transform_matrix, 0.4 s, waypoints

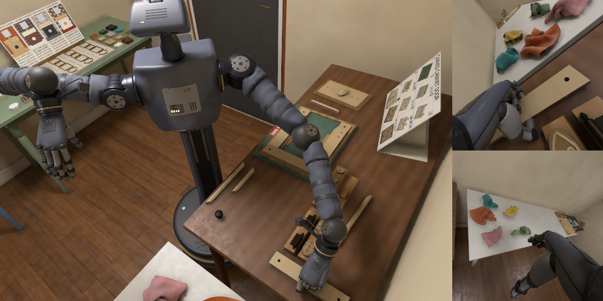R 401 -300 451, 0 0 -100, 100 0 0, 96, tips 15 -12 123, 21 106 124, 4 106 125, -13 107 122, -28 104 102. L 679 313 3, 0 0 -100, -70 71 0, 27, tips 16 -18 107, 16 -77 108, 6 -43 69, -10 -40 61, -21 -39 56. Base. Camera 1039 119 1052, -69 1 -72, 13 99 -11
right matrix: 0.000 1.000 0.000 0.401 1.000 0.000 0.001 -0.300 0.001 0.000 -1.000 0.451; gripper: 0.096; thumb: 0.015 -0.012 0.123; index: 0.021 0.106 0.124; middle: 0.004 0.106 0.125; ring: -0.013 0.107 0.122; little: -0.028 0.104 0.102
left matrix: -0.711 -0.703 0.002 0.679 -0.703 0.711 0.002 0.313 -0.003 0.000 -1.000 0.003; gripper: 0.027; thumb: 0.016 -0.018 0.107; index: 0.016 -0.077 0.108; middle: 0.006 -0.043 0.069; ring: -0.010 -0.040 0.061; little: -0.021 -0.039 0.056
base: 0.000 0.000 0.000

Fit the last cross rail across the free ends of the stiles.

right matrix: 0.000 1.000 0.000 0.400 1.000 0.000 0.001 -0.301 0.001 0.000 -1.000 0.451
left matrix: -0.708 -0.706 0.005 0.677 -0.706 0.708 0.002 0.314 -0.005 -0.002 -1.000 0.016; gripper: 0.013; thumb: 0.017 -0.035 0.102; index: 0.019 -0.060 0.101; middle: 0.006 -0.043 0.065; ring: -0.010 -0.040 0.058; little: -0.021 -0.041 0.053
